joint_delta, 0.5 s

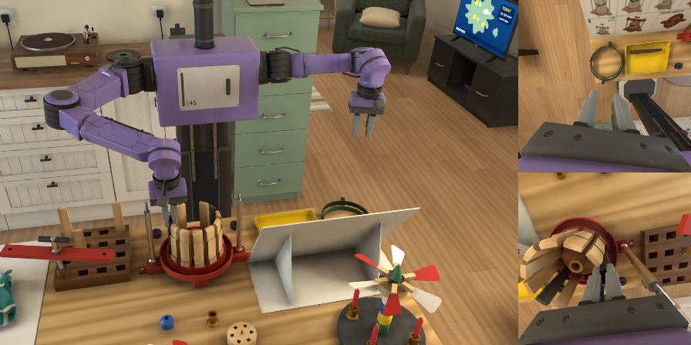R joints 93 43 81 97 -57 -100 -95, 523 -173 175, 0 0 -100, -1 -100 0, 11. L joints 114 84 86 111 -28 -137 -117, 419 409 333, 0 -1 -100, -28 -96 1, 28. Torso joints 797. Base. Camera 1557 -207 1019, -80 22 -56, 24 97 3

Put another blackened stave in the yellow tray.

R564502513502586429530489 L502499501499504496503500 T498
